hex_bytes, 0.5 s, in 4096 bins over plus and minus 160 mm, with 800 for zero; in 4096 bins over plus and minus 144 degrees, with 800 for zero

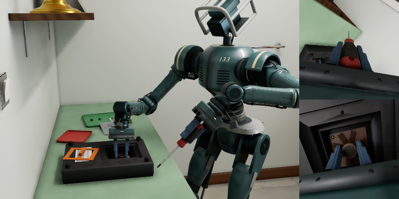R -130 612 1398, -1 96 -28, -98 -7 -19, 34. L 122 398 1052, -70 70 -12, -54 -63 -55, 31. Base. Camera 659, 0 25 97, 100 1 0

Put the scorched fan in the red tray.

89D7AC7487617577CAFF9800800800800800800FF1800800800
